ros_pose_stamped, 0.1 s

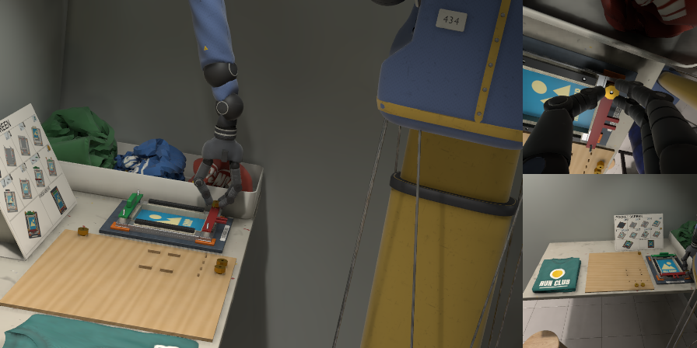R 26 -609 74, 0 0 -100, -53 85 0, 13, tips 0 -19 176, 15 17 178, -15 17 178. Camera 2032 233 803, -90 -33 -28, -38 91 15
pose: {position: {x: 0.0263, y: -0.6094, z: 0.0744}, orientation: {x: -0.275, y: 0.962, z: 0.000, w: 0.001}}
gripper: {position: 0.0133}
thumb: {thumb_x: 0.0000, thumb_y: -0.0189, thumb_z: 0.1765}
index: {index_x: 0.0152, index_y: 0.0172, index_z: 0.1784}
middle: {middle_x: -0.0152, middle_y: 0.0166, middle_z: 0.1781}

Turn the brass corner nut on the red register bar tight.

pose: {position: {x: 0.0244, y: -0.6101, z: 0.0753}, orientation: {x: -0.060, y: 0.998, z: 0.001, w: 0.001}}
gripper: {position: 0.0000}
thumb: {thumb_x: 0.0000, thumb_y: -0.0064, thumb_z: 0.1717}
index: {index_x: 0.0152, index_y: 0.0081, index_z: 0.1753}
middle: {middle_x: -0.0152, middle_y: 0.0087, middle_z: 0.1753}
